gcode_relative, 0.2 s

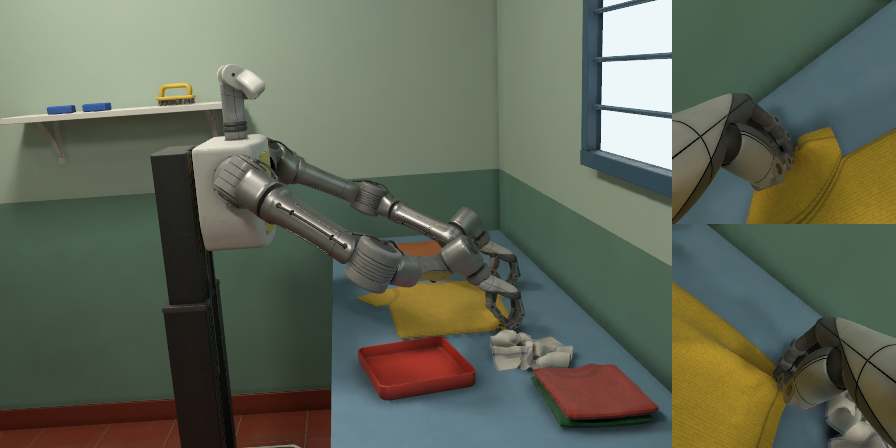R 727 -166 815, 0 0 -100, 100 -1 0, 0, tips 21 58 125, 24 63 133, 6 60 131, -11 65 131. L 807 136 815, 0 0 -100, -100 0 0, 0, tips 19 -52 128, 25 -63 134, 6 -63 132, -11 -65 131. Base. Camera 313 -1794 1482, 0 98 -22, 100 -1 -7

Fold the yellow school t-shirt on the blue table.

T1 G91 G1 X-1.8 Y0.0 Z-0.8
T1 M100 (thumb) 0.0 -1.1 1.2
T1 M100 (ring) 0.0 -1.2 0.0
T2 G91 G1 X-1.7 Y0.4 Z0.0
T2 M100 (thumb) 0.0 3.3 2.1
T2 M100 (index) 0.4 -1.0 1.0
T2 M100 (middle) 0.0 0.6 1.0
T2 M100 (ring) 0.0 1.0 0.0
